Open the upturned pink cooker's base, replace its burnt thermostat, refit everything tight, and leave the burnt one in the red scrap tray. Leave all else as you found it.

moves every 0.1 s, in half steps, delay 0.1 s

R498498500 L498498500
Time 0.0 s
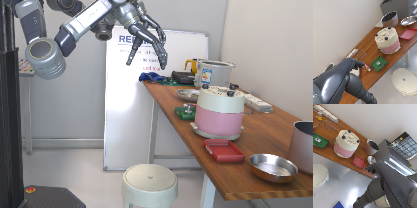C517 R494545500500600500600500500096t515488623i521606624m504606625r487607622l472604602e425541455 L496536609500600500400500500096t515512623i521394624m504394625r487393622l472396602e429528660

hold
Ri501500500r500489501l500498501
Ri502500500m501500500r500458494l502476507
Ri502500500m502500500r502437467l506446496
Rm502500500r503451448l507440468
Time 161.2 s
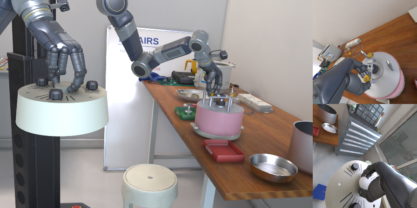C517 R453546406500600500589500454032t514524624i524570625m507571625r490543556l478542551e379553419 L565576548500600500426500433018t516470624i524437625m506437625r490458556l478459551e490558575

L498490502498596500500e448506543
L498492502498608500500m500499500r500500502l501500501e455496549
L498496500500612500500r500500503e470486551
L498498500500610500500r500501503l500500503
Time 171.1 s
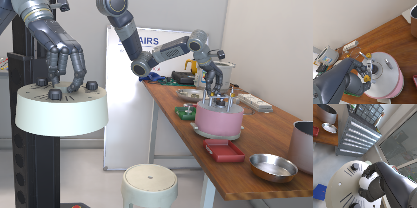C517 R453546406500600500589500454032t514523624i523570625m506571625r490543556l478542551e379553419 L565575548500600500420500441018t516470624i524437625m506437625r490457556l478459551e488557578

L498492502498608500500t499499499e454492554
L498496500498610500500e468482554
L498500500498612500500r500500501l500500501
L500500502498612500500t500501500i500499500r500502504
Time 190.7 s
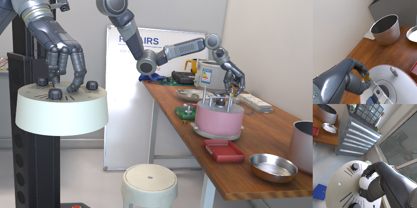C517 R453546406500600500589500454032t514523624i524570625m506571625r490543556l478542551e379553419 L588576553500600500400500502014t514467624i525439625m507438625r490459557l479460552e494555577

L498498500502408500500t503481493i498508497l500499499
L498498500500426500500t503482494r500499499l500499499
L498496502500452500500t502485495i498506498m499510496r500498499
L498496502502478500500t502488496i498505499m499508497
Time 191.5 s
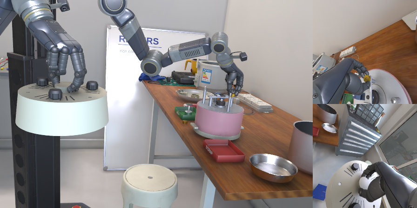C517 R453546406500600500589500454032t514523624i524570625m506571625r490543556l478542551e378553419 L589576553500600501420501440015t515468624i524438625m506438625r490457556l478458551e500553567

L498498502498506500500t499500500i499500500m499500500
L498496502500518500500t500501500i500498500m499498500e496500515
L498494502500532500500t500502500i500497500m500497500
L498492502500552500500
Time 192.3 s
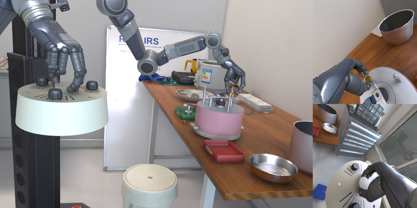C517 R453546406500600500589500454032t514523624i524570625m506571625r490543556l478542551e379553419 L589574553500600501400500502021t515471624i523435625m506435625r490457556l478458551e495555575

L498498502500592500500r500502507l501502505
L498498500500592500500t500501500l501500503
L498498500498590500500r500500503l500500503
L498498500498592500500r500500502l500500502
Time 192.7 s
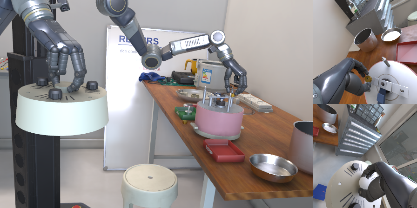C517 R453546406500600500589500454032t514523624i524570625m506571625r490543556l478542551e379553419 L589574553499600501424499565022t515471624i523435625m506435625r490460563l479460557e498549582

L498498500498592498500r500500502
L498500500500582498500l500500501
L498508500500566500500r500500501l501500501
L498510500500544500500
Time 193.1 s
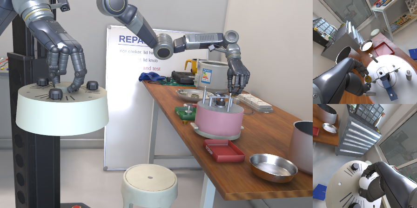C517 R453546406500600500589500454032t514523624i524570625m506571625r490543556l478542551e379553419 L589575553500600500477500597022t515472624i523435625m506435625r490459565l478460558e510536582

L496504501
hold
L496498501500500500500
hold
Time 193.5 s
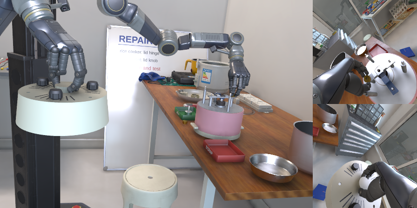C517 R453546406500600500589500454032t514523624i524570625m506571625r490543556l478542551e379553419 L589576553500600500491500600022t515472624i523435625m506435625r490459566l479461559e515531580

L498500500
hold
Lt500495500i500505500m500505500
hold
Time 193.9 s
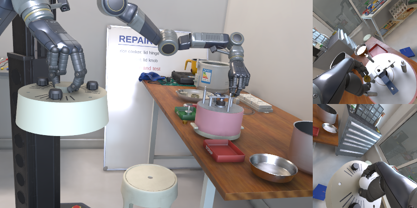C517 R453546406500600500589500454032t514523624i524570625m506571625r490543556l478542551e379553419 L589576553500600500491500600022t515472624i523435625m506435625r490459566l479461559e515531580

Lt500499500i500500499m500501500
Lt501496499i500501499m500501499r500500499
Lt501490497i499504499m500504498r500500497l500500498
Lt501487496i499506499m500506497
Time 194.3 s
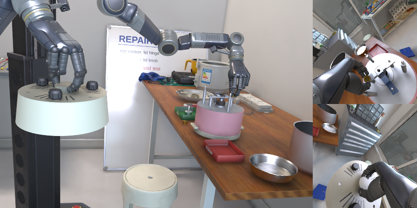C517 R453546406500600500589500454032t514523624i524570625m506571625r490543556l478542551e379553419 L589576553500600500491500600017t515469624i524437625m506437626r490459565l479461559e515531580

L498498500500488500500t501489496i499506498r500500497l501500497
L498498500500466500500t501488496i499508498m500507497r500500497e471528519
L496498501500438498500i499507498l501500498
L496498501500410498500r500500497l500500498
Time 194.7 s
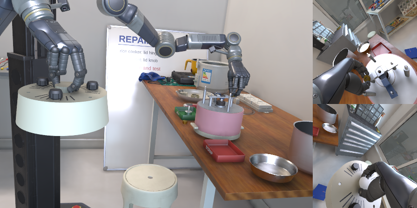C517 R453546406500600500589500455032t514523624i524570625m506571625r490543556l478542551e379553419 L589576553500600500473500596014t515467624i524438625m506438625r490460561l479460556e512534582

L496498501500396500500l500500498
L498498500500392500500
L498498498500390500500t502488497r500499498l500499498
L498498498500390500500
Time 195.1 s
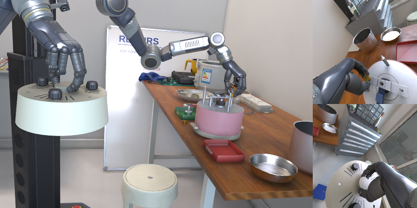C517 R453546406500600500589500454032t514523624i524570625m506571625r490543556l478542551e378553419 L589576553500600500414500550014t514467623i524438625m506438625r490460559l479460553e497549583

L498498498500390500500
L498498500500390500500t503488496r499499498l500499499e514508461
L500498500502400500500
L500498500502420500500
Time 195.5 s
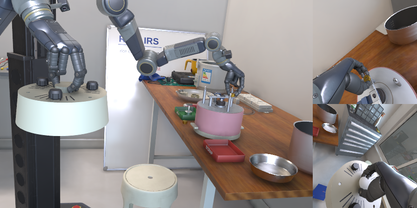C517 R453546406500600500589500454032t514523624i524570625m506571625r490543556l478542551e379553419 L589576553500600499404500472014t515467624i524438625m506438625r490458557l478459552e495555575

L498496500500448500500r500498499
L498496500500478500500
hold
hold
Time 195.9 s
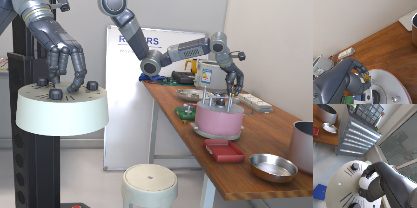C517 R453546406500600500589500455032t514523624i524570625m506571625r490543556l478542551e379553419 L589576553500600500418500443014t515468624i524438625m506438625r490457556l478458551e499554569

hold
L500498502500504500500t501494498i499503499m500503499
L500498502500510500500t499500500i500500501m500501500
L498494502500524500500t500501500i500498500m500498500
L498492500500542500500t500501500i500498500m500497500
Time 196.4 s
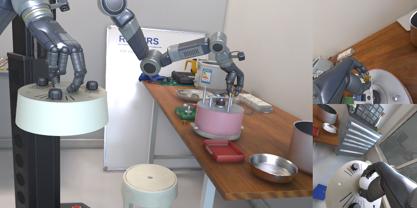C517 R453546406500600500589500454032t514523624i524570625m506571625r490543556l478542551e379553419 L589576553500600500416500445015t515469624i524438625m506438625r490457556l478458551e499554570

L498492500500570500500e479502536
L496492503500596502500e481494547
L497492505500608500500e491486546
L498496502498610500500i500499500r500501502l500501502e506474542
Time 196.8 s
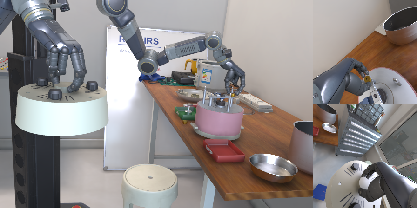C517 R453546406500600500589500454032t514523624i524570625m506571625r490543556l478542551e379553419 L589574553499600501400499494019t515470624i524436625m506435625r490457556l478458551e495554577

L498498502498610500500t500501500r500502504
L500498502498610500500r500503505l500502505
L498498500498610500500m500499500r500501505l500501503
L498498500498606500500r500500504
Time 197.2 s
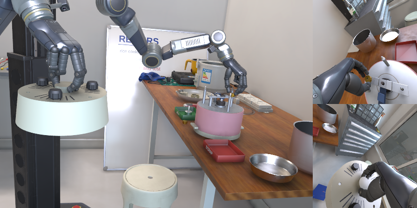C517 R453546406500600500589500454032t514523624i524570625m506571625r490543556l478542551e379553419 L589574553499600501428499569020t515471624i524435625m506435625r490459559l478460554e500546584

L498504500498588498500r500499503l501500502
L498508498498566498500r500500502
L498506500500538500500r500500502
Ll500500502
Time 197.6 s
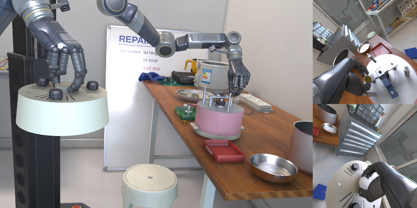C517 R453546406500600500589500454032t514523624i524570625m506571625r490543556l478542551e379553419 L589575553500600500485500599021t515471624i524435625m506434625r490459564l479461557e513532581

L496500501r500501501
Lr500501501
Lt500497500i500504500m500504500
Lt500496500
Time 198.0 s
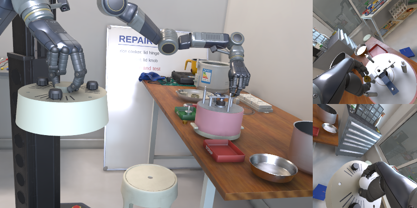C517 R453546406500600500589500454032t514523624i524570625m506571625r490543556l478542551e378553419 L589576553500600500491500600021t515471624i524435625m506434625r490460566l478461559e515530580

Li500504500m500504500
Li499502499m500500499
Lt501492498i499504499m500502499r500499498l501500499
Lt502486496i499506498m500504498r500500497l501500497
L498498500500496498500m500505498r500500497
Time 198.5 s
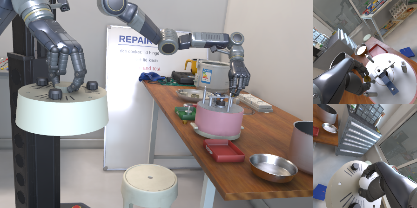C517 R453546406500600500589500454032t514523624i524570625m506571625r490543556l478542551e378553419 L589576553500600500491500600017t515470624i524438625m506438625r490460565l479461559e515530580

L498500502500476498500t502486496i499508498m499506498r500500497l501500497
L496500503500452500500r500500497
L496498501500424500500r500500497l500500498e441560523
L496500501500402500500r500500497l500500498
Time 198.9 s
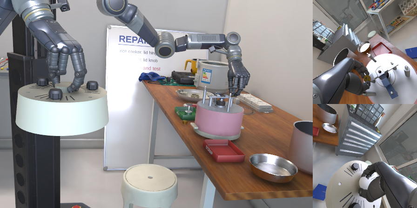C517 R453546406500600500589500454032t514523624i524570625m506571625r490543556l478542551e378553419 L589576553500600500478500598015t515468624i524438626m506438625r490460562l479461556e510536582

L496500501500392500500
Rt502526492i498486496 L496500499500390500500r500499497l500499498
L498500498500390500500
L498500498500390500500
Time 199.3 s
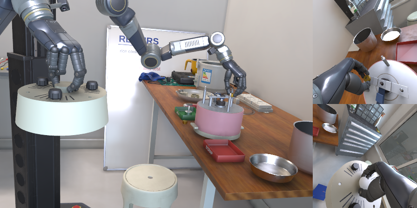C517 R453546406500600500589500454032t514523624i524570625m506571625r490543556l478542551e378553419 L589576553500600501413499550015t514468624i524438626m506438625r490460558l479460553e496550583

L498500498500392500500i498509497r499499499l500499499
L498500498500394500500e522502458
L500498500502410500500
L500498500502432500500r500498499
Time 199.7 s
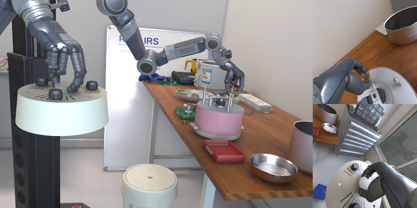C517 R453546406500600500589500454032t514523624i524569625m506571625r490543556l478542551e379553419 L589576553500600499404500472015t514468624i524438626m506438625r490458557l478459551e496554574

L498498500502462500500
hold
hold
L498498502500504502500t502490497i499506498m500504499
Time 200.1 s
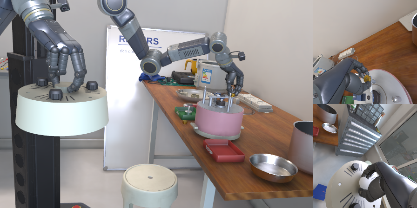C517 R453546406500600500589500455032t514523624i524569625m506571625r490543556l478542551e378553419 L589576553501600500418501443015t514468624i524439626m506439625r490457556l478459551e500553570

L500498502500510502500t501497499i500502499m500501499
L500496502500524500500t500501500i500499500m500499500
L498494500498544500500t500502500i500498500m500497500
L498492500498572500500i500497500m500497500e477504536
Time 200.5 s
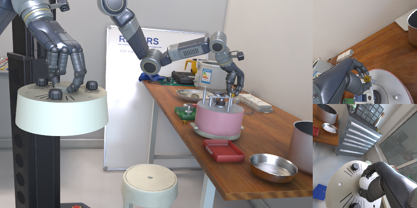C517 R453546406500600500589500454032t514523624i524569625m506571625r490543556l478542551e378553419 L589576553500600501413500451017t514470624i524438625m506439625r490457556l478459551e499553571

L498490502500596500500e481496547
L496492503500606500500i500498500r500501501l500500501e491486546
L496496503500610500500r500502504l500500503
L498498502498610500500m501499501r500501503l500501503
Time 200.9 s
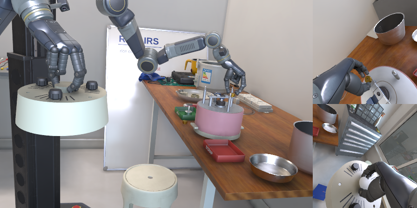C517 R453546406500600500589500454032t514523624i524569625m506571625r490543556l478542551e379553419 L589574553500600501401499514021t514471624i524435625m506436625r490457556l478459551e495552580

L500498502498610500500t501501500r500501506l501502505
L500498500498610500500l500501503
L498498500498606500500l500500503
L498504500498588500500r500500502l500500502
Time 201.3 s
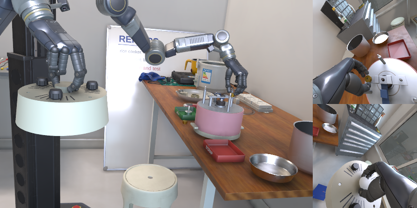C517 R453546406500600500589500454032t514523624i524569625m506571625r490543556l478542551e379553419 L589574554500600501435499576022t515472624i524434625m506435625r490459562l478460556e503542585

L498508498498566498500r500500502
L496506499500538498500
Lr500500501l501500501
Lr500501501
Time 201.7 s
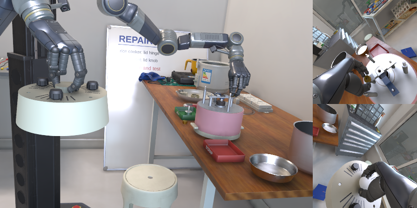C517 R453546406500600500589500454032t514523624i524569625m506571625r490543556l478542551e379553419 L589576553500600500490500600022t515472624i524434625m507435626r490459565l478460558e514531581

hold
hold
hold
L498500500
L498502500
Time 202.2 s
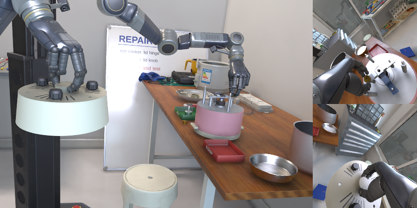C517 R453546406500600500589500454032t514523624i524569625m506571625r490543556l478542551e378553419 L589576553500600500491500600022t515472624i524434625m507435626r490460566l479460559e514531581

hold
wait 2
Lt500496500i500505500m500505500
hold
Lt500496500
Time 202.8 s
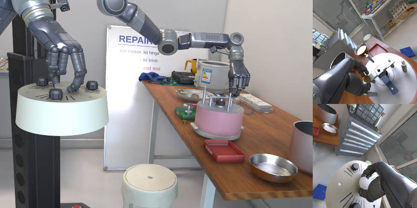C517 R453546406500600500589500454032t514523624i524569625m506571625r490543556l478542551e378553419 L589576553500600500491500600020t515471624i524435626m507436626r490460566l479460559e514531581

Lt500497499i499501499m500502498
Lt501492497i499503498m500504497r500499498l500500498
Lt501487496i499506498m499507497r500500497
L498498502500488500500r500500497l501500497
L496496503500466500500r500500497
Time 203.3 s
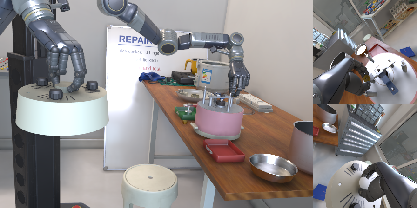C517 R453546406500600500589500454032t514523624i524569625m506571625r490543556l478542551e378553419 L589576553500600500491500600015t515468624i524438625m506438625r490460564l479460558e514531581

L496498501500438500500t501488497i498507498r500500497l501500498e449552526
L496498501500412500500r500500497l500500498
L496498501500396500500r500500497l500500498
L496498501500390500500
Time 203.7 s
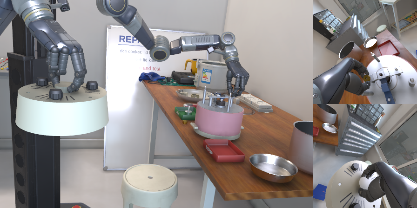C517 R453546406500600500589500454032t514523624i524569625m506571625r490543556l478542551e379553419 L589576553500600501449499586014t515468624i524438625m506439625r490460561l479460555e504541585

L498498498500390500500r500499497l500499498
L498498498500390498500
Rt504527492 L498498498500390498500
L498498498500390500500i499507498r499499499l500499499e518508459
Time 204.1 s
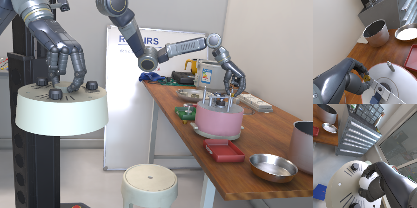C517 R453546406500600500589500454032t514523624i524569625m506571625r490543556l478542551e379553419 L589576553500600500402500521014t514468624i524438625m506439625r490459557l479459552e494553581

L500496500500402500500
L500496500502420500500
L498496500502448500500t502488496r500498499
L498496500502476502500
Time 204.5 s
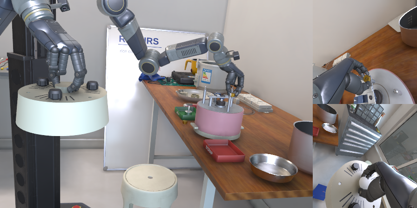C517 R453546406500600500589500455032t515523624i524569625m506571625r490543556l478542551e379553419 L589576553501600500412500452014t514468624i524439625m506439625r490458556l478458551e498553572

L498496500500494502500
hold
hold
hold
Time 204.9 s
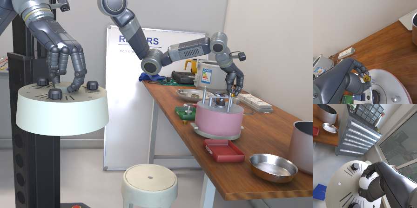C517 R453546406500600500589500454032t515523624i524569625m506571625r490543556l478542551e379553419 L589576553500600500418500443014t514468624i524439625m506439625r490457556l478458551e500553571

hold
L498494500
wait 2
L498494502500504500500t502494498i499503499m500503499
L500494502500510500500t500499500i500499500m500501500
L498492502500524498500t500501500i500498500m500498500
Rt502527492 L498490500500542498500t500502500i500497500m500497500
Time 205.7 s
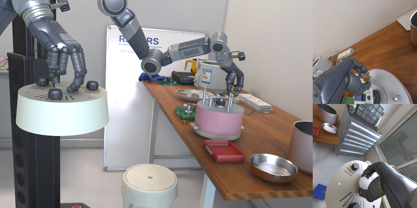C517 R453546406500600500589500454032t515523624i524569625m506571625r490543556l478542551e379553419 L589576553499600500416500446016t514469624i524438625m505439625r490457556l478458551e500553571

L498492500500572502500e479500536
L498492502500596502500e481492547
L496492503498608500500i500499500m500499500r500502502l500501502e489486546
L496498503498610500500r500501504l501503503e504476542
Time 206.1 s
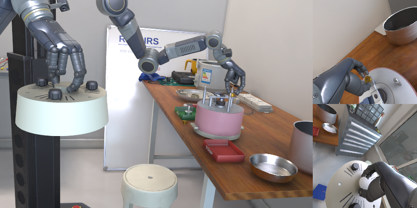C517 R453546406500600500589500455032t514523624i524569625m506571625r490543556l478542551e379553419 L589574553499600501400499494020t514471624i524435625m506436625r490457556l478458551e496553578

L498500502498610500500t501500500m501499500r500503504l501502505
L498500500498610500500r500501505l500501503
L498498500498610500500r500500504l500500502
L498498500498606500500r500500504l500500502
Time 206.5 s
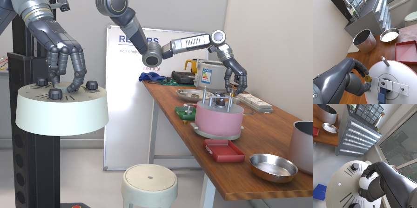C517 R453546406500600500589500454032t514523624i524569625m506571625r490543556l478542551e379553419 L589574553499600501428499569021t515471624i524435625m506435625r490460561l479461556e500545585

L498504500498588498500t500501500r500500502
L498510500498566498500r500500502l501500502
L496506501500538500500r500500502
Ll500500502
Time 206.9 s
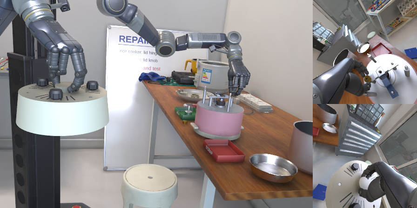C517 R453546406500600500589500454032t514523624i524569625m506571625r490543556l478542551e379553419 L589575553500600500485500599022t515472624i524435625m506435625r490459565l479461558e513532582

Ll500500501
hold
hold
hold
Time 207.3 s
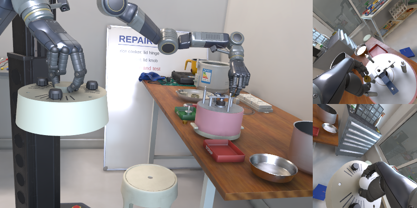C517 R453546406500600500589500454032t514523624i524569625m506571625r490543556l478542551e379553419 L589575553500600500491500600022t515472624i524435625m506435625r490460566l479461560e515530581

L498502498
L498502500
L498500500
hold
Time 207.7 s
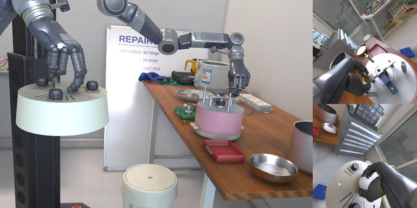C517 R453546406500600500589500454032t514523624i524569625m506571625r490543556l478542551e379553419 L589576553500600500491500600022t515472624i524435625m506435625r490460566l479461560e515530581

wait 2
Lt500496500i500505500m500505500
hold
Lt500496500
Lt500498499i499502499m500501499
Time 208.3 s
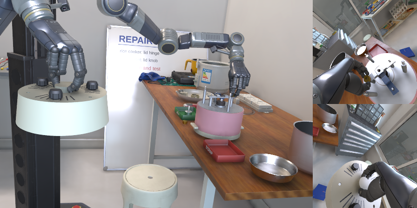C517 R453546406500600500589500454032t514523624i524569625m506571625r490543556l478542551e379553419 L589576553500600500491500600017t515470624i524438626m507438626r490460566l479461560e515530581

Lt501493498i499504499m500503498r500500498l500500498
Lt501487496i499506498m499506497r500500497l501500497
L496498503500488500500i499507497r500500497
L496498503500466500500t501492498i499506498m500504498r500500497l501499497
L496498503500438498500r500500497e447552526
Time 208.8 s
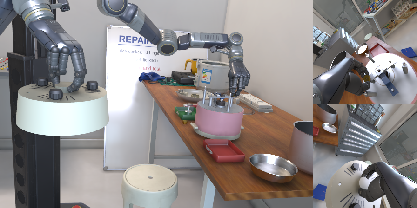C517 R453546406500600500589500454032t514523624i524569625m506571625r490543556l478542551e379553419 L589576553500600500484500599015t514468624i524438625m506439625r490460563l479461557e514531582

L496498503500410498500m500504499r500500497l500500498
L496498501500396500500t502491498m500505499r500500497l500500498
L496498501500394500500t502490497i499507498m500506498l500500498
L496500499500396500500t502488497i499508498m499507497r500499497l500499498
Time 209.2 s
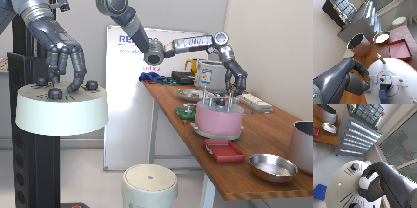C517 R453546406500600500589500454032t514523624i524569625m506571625r490543556l478542551e378553419 L589576553500600500426500567015t514468624i524438625m507438625r490460560l479460554e500544585

L496498499500396500500m499507497l500499498
L498498498500394500500e495524466
L498498498500392500500r499499499l500499499
L498498498500400500500
